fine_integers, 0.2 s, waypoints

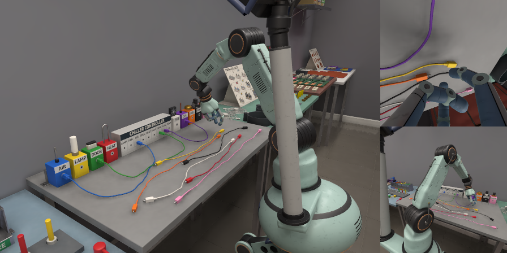R 405 -261 879, -18 -38 -91, -41 -81 42, 28, tips 0 28 102, 16 10 146, -17 10 146. Base. Camera -253 933 1354, 53 -77 -34, -82 -57 1
40538,-26057,87943,26374,-6324,-1285,2839,0,2802,10225,1640,991,14633,-1674,980,14622,0,0,0

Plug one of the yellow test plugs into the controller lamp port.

40949,-24786,87839,26069,-7954,-1651,2833,0,2805,10219,1685,1011,14592,-1657,980,14624,7,0,0
